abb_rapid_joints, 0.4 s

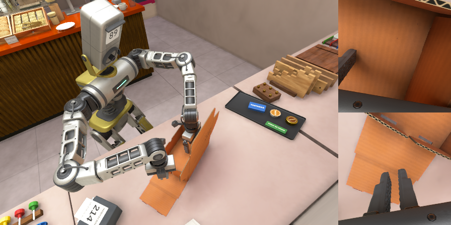R joints 83 51 -81 99 -94 94 -79, 460 -243 94, 0 0 -100, 81 59 0, 12. L joints 97 7 -116 76 -78 68 -118, 477 8 16, 1 2 -100, 6 100 2, 109. Torso joints 331. Base. Camera 717 -488 829, -41 56 -72, 87 48 -12
T_ROB_R: MoveAbsJ [83.2,51.1,-81.5,98.8,-93.7,93.6,-79.2], vmax, fine, tool0;
T_ROB_R: g_MoveTo 12.5;
T_ROB_L: MoveAbsJ [96.6,6.6,-116.1,76.0,-77.5,68.1,-118.0], vmax, fine, tool0;
T_ROB_L: g_MoveTo 109.0;
Set_torso [331.1];
Set_base [0.0,0.0,0.0];

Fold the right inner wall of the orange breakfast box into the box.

T_ROB_R: MoveAbsJ [82.8,56.9,-83.1,97.5,-93.6,91.4,-103.3], vmax, fine, tool0;
T_ROB_R: g_MoveTo 5.7;
T_ROB_L: MoveAbsJ [95.4,5.1,-117.4,74.5,-78.2,68.4,-117.7], vmax, fine, tool0;
T_ROB_L: g_MoveTo 110.0;
Set_base [0.1,-0.1,0.0];
